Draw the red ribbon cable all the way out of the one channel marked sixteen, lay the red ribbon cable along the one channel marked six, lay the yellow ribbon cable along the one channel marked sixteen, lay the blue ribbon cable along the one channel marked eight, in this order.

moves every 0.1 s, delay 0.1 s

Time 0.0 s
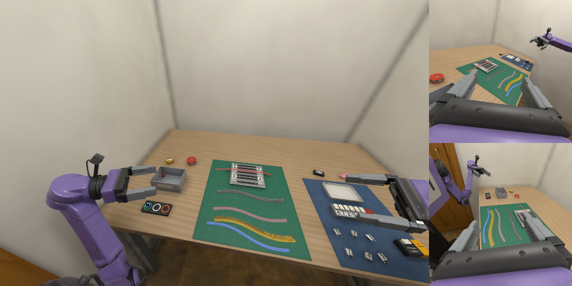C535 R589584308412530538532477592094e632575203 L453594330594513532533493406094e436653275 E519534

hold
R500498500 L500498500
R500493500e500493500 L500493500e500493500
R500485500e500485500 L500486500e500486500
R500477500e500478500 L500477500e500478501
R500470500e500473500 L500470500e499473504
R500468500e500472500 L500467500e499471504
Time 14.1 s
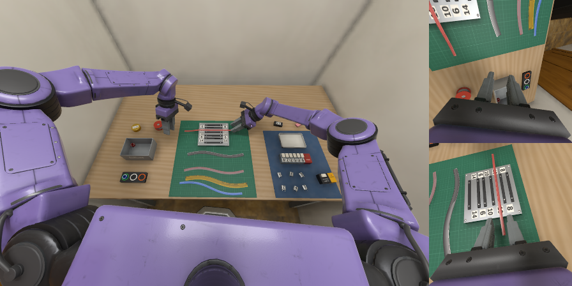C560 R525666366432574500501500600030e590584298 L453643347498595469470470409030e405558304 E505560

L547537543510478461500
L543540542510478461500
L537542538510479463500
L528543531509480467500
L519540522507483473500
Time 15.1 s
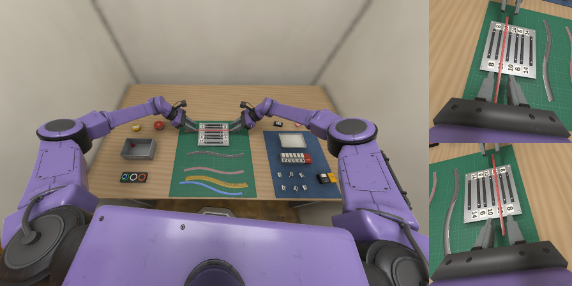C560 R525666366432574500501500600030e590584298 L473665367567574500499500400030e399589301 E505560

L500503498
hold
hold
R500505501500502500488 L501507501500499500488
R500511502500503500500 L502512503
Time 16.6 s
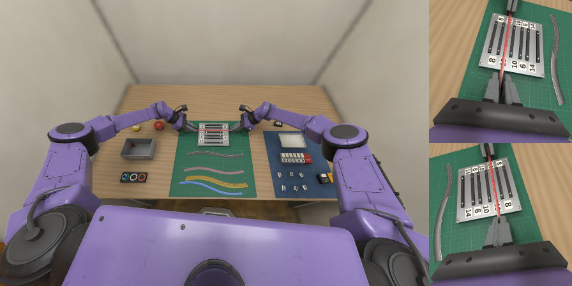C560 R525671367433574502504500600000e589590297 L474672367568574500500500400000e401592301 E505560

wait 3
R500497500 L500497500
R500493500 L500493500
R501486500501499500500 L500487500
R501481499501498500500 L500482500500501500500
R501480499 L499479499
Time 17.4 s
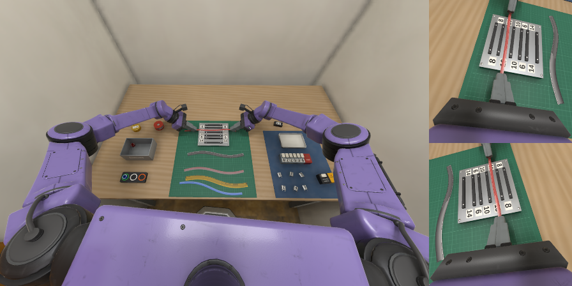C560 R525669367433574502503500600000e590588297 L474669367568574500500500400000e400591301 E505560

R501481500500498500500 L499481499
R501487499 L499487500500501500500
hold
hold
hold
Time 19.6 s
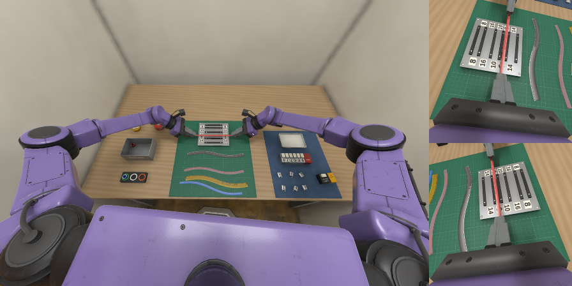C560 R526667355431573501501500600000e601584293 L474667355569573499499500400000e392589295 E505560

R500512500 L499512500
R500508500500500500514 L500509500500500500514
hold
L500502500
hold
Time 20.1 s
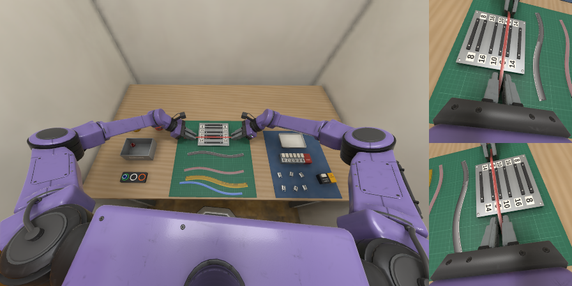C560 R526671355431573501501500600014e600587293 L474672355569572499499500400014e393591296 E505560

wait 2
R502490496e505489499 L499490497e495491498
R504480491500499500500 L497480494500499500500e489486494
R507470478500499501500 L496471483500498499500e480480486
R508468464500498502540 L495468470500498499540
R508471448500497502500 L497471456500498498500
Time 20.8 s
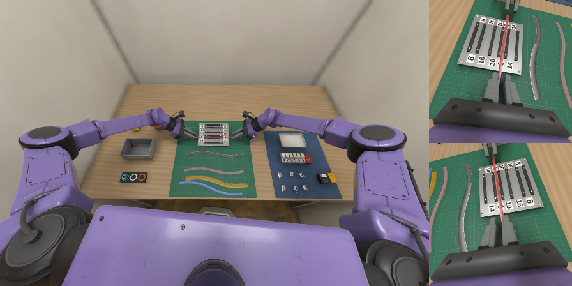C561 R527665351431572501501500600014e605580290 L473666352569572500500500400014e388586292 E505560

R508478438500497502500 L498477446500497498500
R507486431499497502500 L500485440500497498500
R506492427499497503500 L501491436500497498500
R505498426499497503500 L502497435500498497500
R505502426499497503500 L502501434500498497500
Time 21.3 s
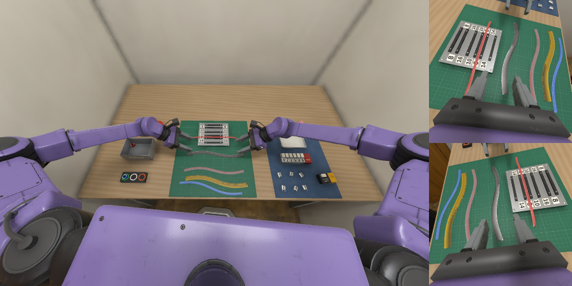C560 R530659327429570499497499600054e620574276 L472659331570571503504500400054e377581278 E505560

R504506426499497502500 L503506435500497497500
R504510428500497502500 L503509437
R503513434500497502500e516501471 L504512443499497498500e492501478
R502515443500497502500e512502478 L504514451e493503478
R502516458 L503515464500498498500
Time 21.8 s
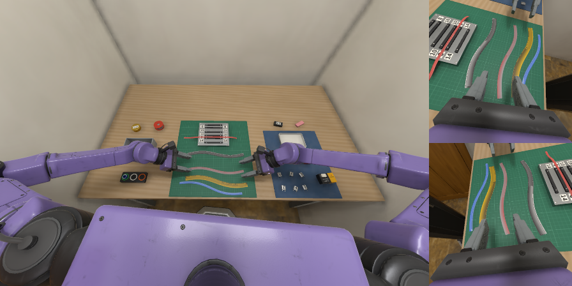C560 R532661302427569496494499600054e627574264 L473661309572569506508500400054e372581267 E505560

R501515472499498501500 L501515475
R501512484 L500511487
L500506494
hold
hold
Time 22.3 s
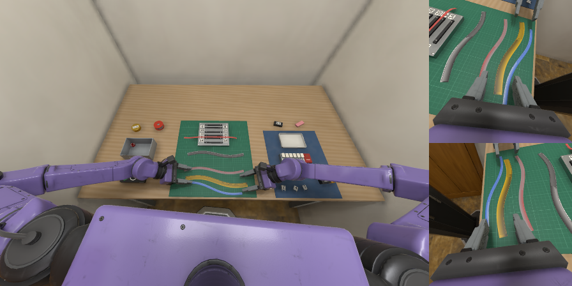C560 R532666290426567494492500600054e629576260 L473666299573568507510500400054e371582263 E505560

hold
R494505499500500500460 L506505501499501500460
R488509498 L512510502499502500500
R485512498 L515513503
R487512499 L513513503
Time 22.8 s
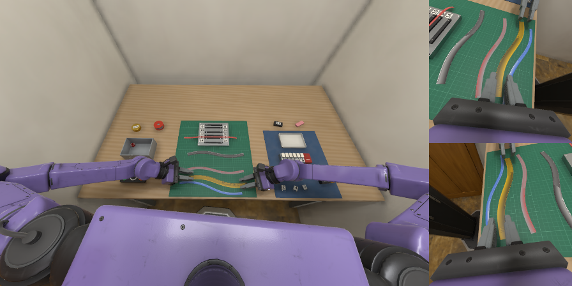C560 R530669290426567494492500600014e628577264 L476669299573568506508500400014e372584268 E505560

R491510499 L508510501
R496507499 L504507500
R499504499
R500503500 L500503500
R500503500 L500503500
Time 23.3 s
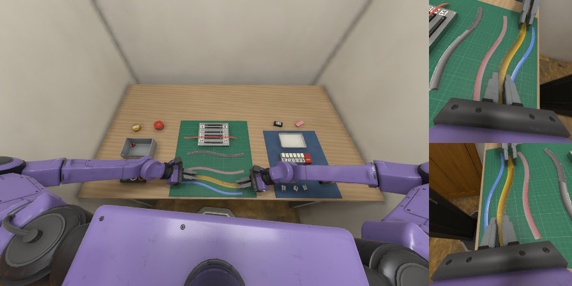C560 R528671289426567494492500600014e626579267 L478671300573568506508500400014e374585272 E505560

R500503500 L500503500
R500502500
hold
L500502500500500501500
hold
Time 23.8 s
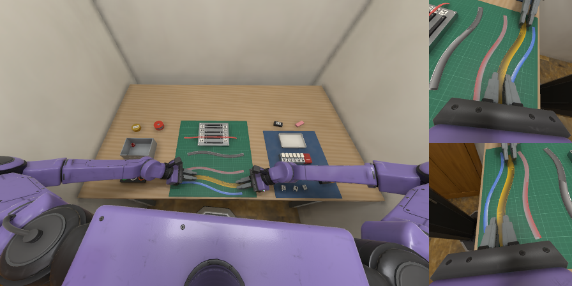C560 R528672289426567494492500600014e626580267 L478672300573568506508500400014e374585272 E505560

hold
hold
hold
hold
R500501500500500500497 L500501500500500500497
hold
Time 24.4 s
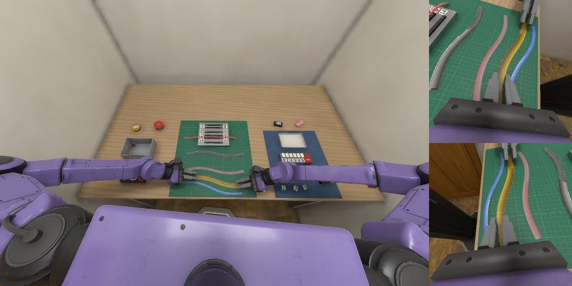C560 R528672289426567494492500600014e626580267 L478672300573568506508500400014e374585272 E505560

R500501501500500500497 L500501501500500500497
hold
R500501502500500500497 L500501502500500500497
hold
L500501501
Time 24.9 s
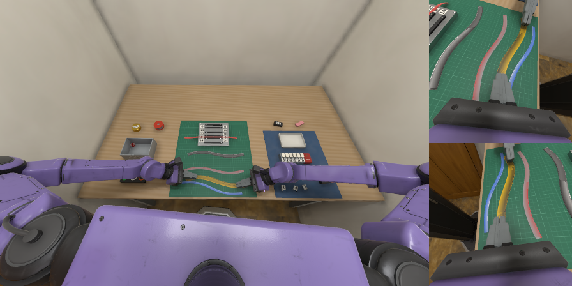C560 R528672289426567494492500600001e626580266 L478672299573568506508500400000e374585272 E505560

hold
hold
R500496501500503499500 L500497501500503500500
R500491502500507499500 L500492501500506500500
R500484502500512500500 L499485500500512500500
R501480501500516500500 L499480499500516500500
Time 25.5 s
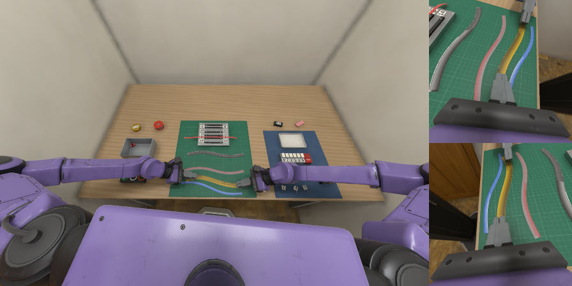C561 R528670289426568498498500600001e627577265 L478670299573568502503500400000e374584271 E505560

R501479500500518500500 L499478498500518500500
R501481500500517500500 L499480498500517500500
R501487501500512500500 L499486499500512500500
hold
L500497500500503500500
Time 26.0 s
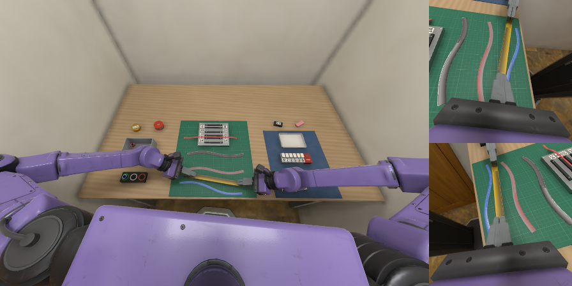C560 R528663290427567513517500599001e625567267 L478663299572568488483500401000e374583272 E505560

hold
hold
R501500500
R501500501 L499500502
R500498509 L499498510
R500495520 L498495520
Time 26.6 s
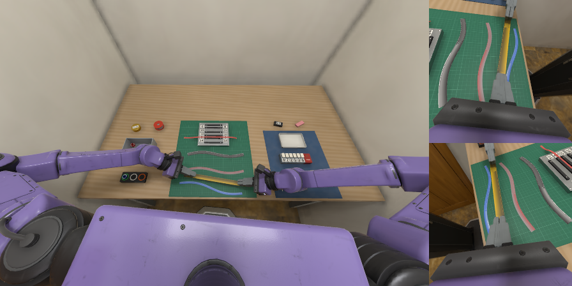C560 R528663290427567513518500598001e625566267 L478663299572568487482500402000e374583273 E505560

R499493534500499499500 L498493532500499501500
R499492546500498498500e497504507 L497492542500498502500
R499492556500497498500e493507513 L497493551500497502500
R498493563500497498500e490509518 L497494556500496502500
R498494566499496498500 L497495559501495502500
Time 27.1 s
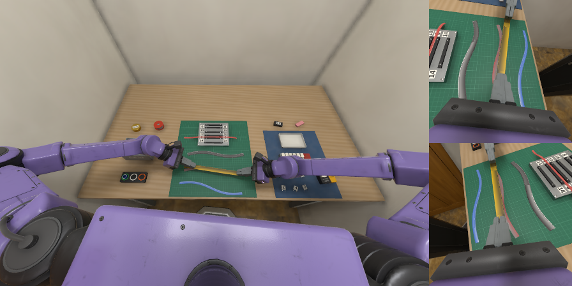C560 R528661305428569511515500599001e624569270 L477661313571569488484499401000e377582279 E505560

R498495568499495498500 L496496559501495502500
R498497570500494498500 L496498559501494502500
R498499570500494498500 L496500559500494502500
R498501570500494498500 L496502559500494503500
R498502570500495497500 L496504559500494503500
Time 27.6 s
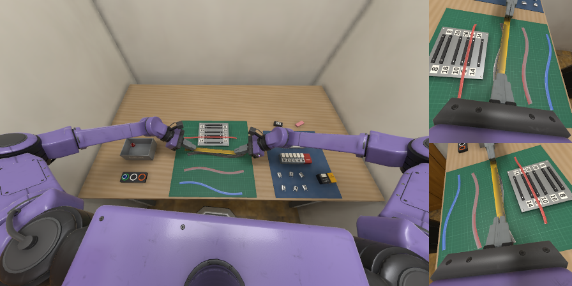C560 R527660332429571506508500600001e615576281 L476660336570571493491499400000e384583289 E505560

R498504569500495497500e459515535 L496506559501494503500
R498507567e455515534 L496509559501495502500
R498509561501497498500e455517529 L496511554501496502500
R498511552 L496513548500497502500
R499511540501499498500 L496512537
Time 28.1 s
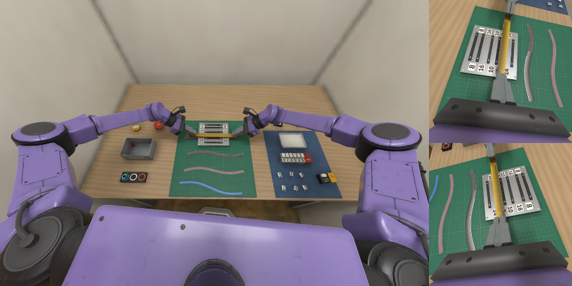C561 R526662357431573501502501600001e599582294 L475662358569572498497499400000e395586298 E505560

R500511528 L497511526
R500507517 L498508515
L498504507501499501500
hold
hold
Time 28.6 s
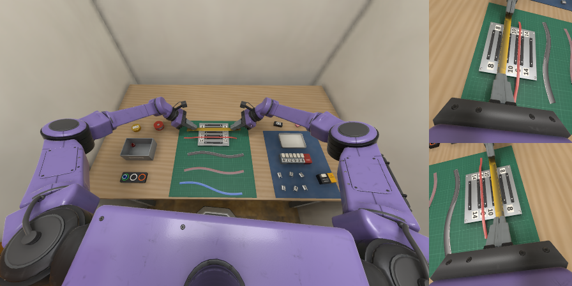C560 R525666366432573501501500600001e591587297 L475666367568573498499499400000e400589302 E505560

L499501500
hold
R501501500 L499502500
R501505500 L499506500
R501509499 L499510499500500501500
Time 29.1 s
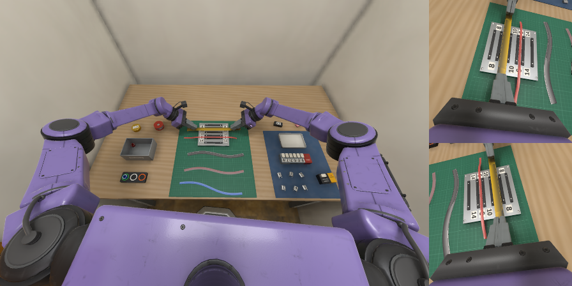C560 R525666367432574501501500600001e591587297 L475666367568573499499500400000e400589302 E505560

R501513499 L499513499
R501513500 L499514499
R501511500 L499512499
R500508500500500500524 L499509500500500501524
hold
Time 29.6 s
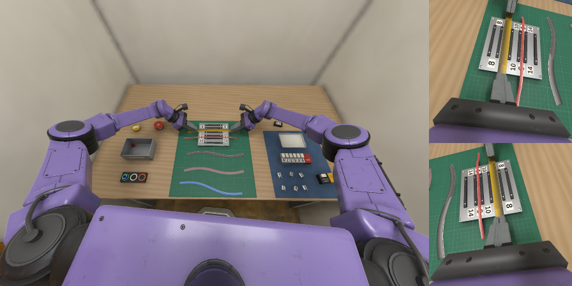C560 R525671366432574501501500600005e589590297 L475670367568573499499500400003e402591302 E505560

hold
L500501499
hold
hold
L500500502
L499500504
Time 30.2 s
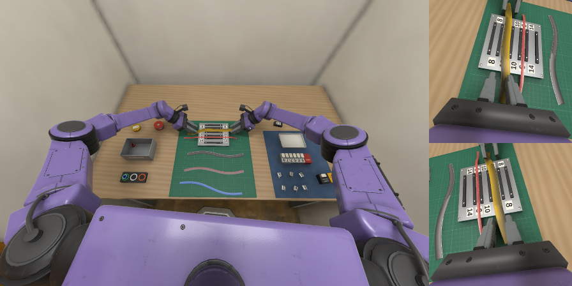C560 R525671367432574501501500600025e589590297 L474671367567574499499500400024e402591302 E505560

L497499506
L496497506
L496497504
hold
hold
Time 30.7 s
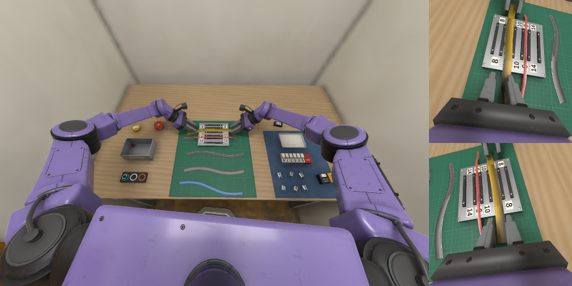C560 R525671367432574501501500600025e589590297 L473671369567574499499500400024e403591303 E505560

hold
hold
hold
hold
hold
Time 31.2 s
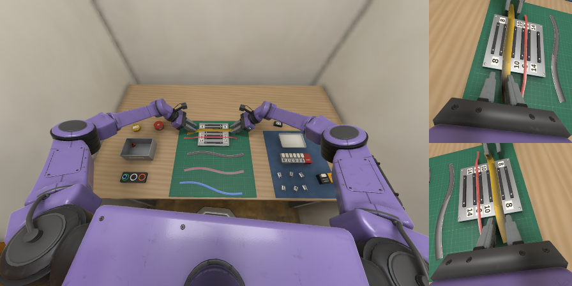C560 R525671367432574501501500600025e589590297 L473670369567574499499500400024e403591303 E505560

hold
R501498500 L499498501501500500500
R502494501500499500500 L498494502
R503488501 L497488501
R504481500 L496482499
R505474498 L496475496500500499500
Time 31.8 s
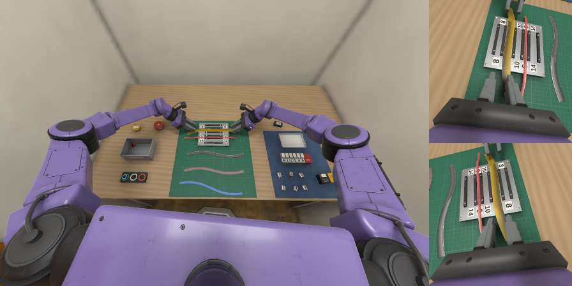C560 R526668367432574500500500600025e590589297 L473668369567574500499500400024e401590302 E505560

R505470497 L495471493
R503475497 L497477493
hold
hold
hold
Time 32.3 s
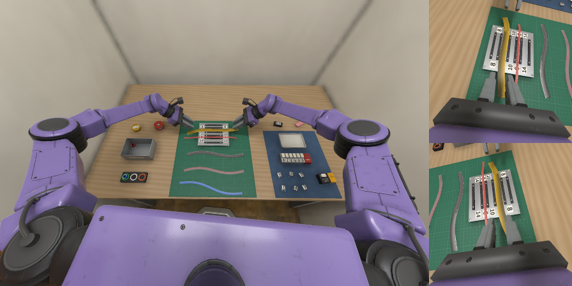C560 R527660366432574501501500600025e594583296 L471660368568573500499500400024e397586300 E505560

hold
hold
R501496490500500500520 L499496491500500500520
R501494479500499501500 L499494482
R502492465500498501500 L497492470500500499500
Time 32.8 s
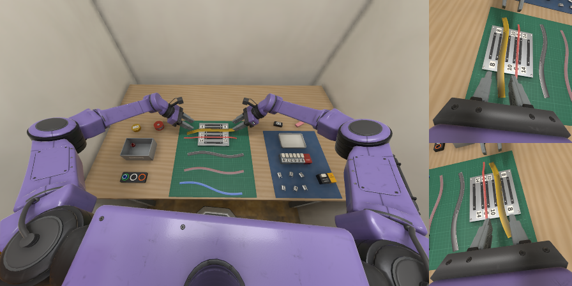C561 R528659364432574500500500600045e597582295 L471659365568573500499500400044e396585299 E505560

R501493453500497502500e533483481 L497492459
R501494443500496502500 L497493451500500498500
R500496437499496502500 L497496446500500498500
R499498434499495502500 L498498443
R499500433499495502500 L498500442500500498500
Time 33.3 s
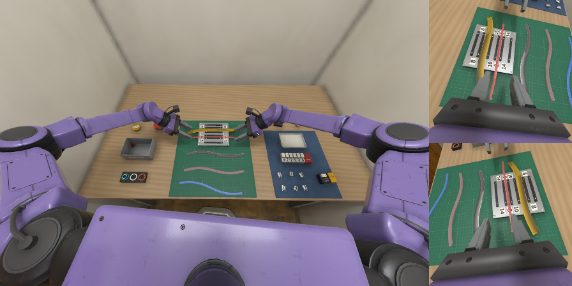C560 R528657343431572498496500600045e610576286 L470657348569572500500501400044e384582288 E505560

R499501432499495502500 L498501441499499498500
R499503431499495502500 L498502441499499497500
R499503432499495502500 L498503441
R499504432499495502500 L498504442500500498500
R499506432499495502500 L498505442500500498500
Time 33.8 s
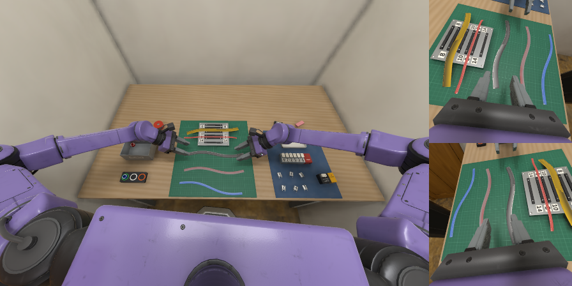C560 R528658317429570493490500599045e621574275 L469658325571570501501500400044e375581274 E505560

R498507433499495503500 L498507442500500498500
R498509433499496503500e514499477 L498509442499500498500e492500474
R498510435500496502500 L498511443499500498500e490498465
R499511440500496502500 L499511449
R499512448500496502500 L499513455500500498500
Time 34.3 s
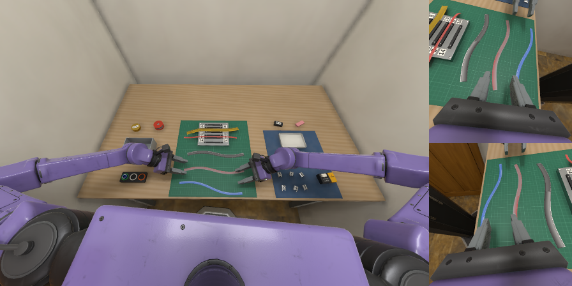C560 R527661291428568489484500599045e626574266 L468661302573569501501500400044e369580260 E505560

R499513461 L499513467
R499513474499498501500 L499513478500500499500
R500510486
L500506495
hold
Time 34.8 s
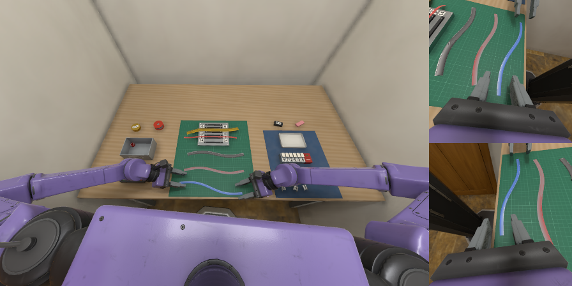C560 R527666280427567487482500598045e628576263 L467665293574568501501500400044e369581255 E505560

L500501499
R500500499
hold
R499501500500501500469 L501500500500500500470
R495505500500507500500 L504504500500499500500
R491510500500513500500 L509509500
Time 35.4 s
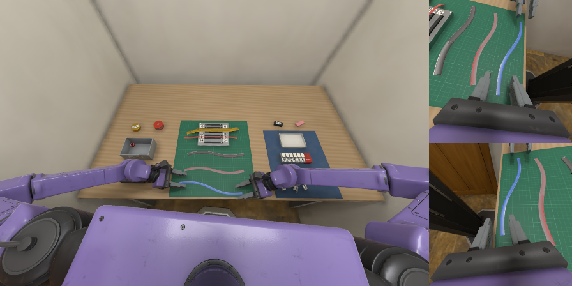C560 R526666280427567488483500599013e628576264 L468666293574568501501500400014e369581256 E505560

R489512499500513500500 L510512500499499500500
R489512499 L510512500
R493509500 L506510500
R496507500500502500500 L503507500
R499504500 L501505500
